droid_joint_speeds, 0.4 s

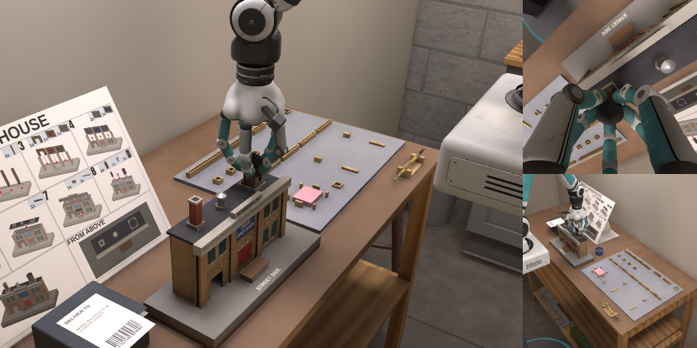R joints -23 26 119 0 36 23, 477 175 189, -1 0 -100, 100 -1 -1, 26, tips 0 -20 146, 19 -7 146, 13 17 146, -13 17 146, -20 -6 146. Torso joints 865. Base. Camera -16 952 690, 45 -74 -49, -84 -54 4

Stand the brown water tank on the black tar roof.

[0.00, 0.01, 0.00, 0.00, -0.01, 0.00, 0.81, 0.000, -0.034, 0.016, 0.047, -0.014, 0.024, 0.028, 0.040, 0.024, -0.030, 0.039, 0.024, -0.049, -0.018, 0.026, 0.000, 0.000, 0.000, 0.000]
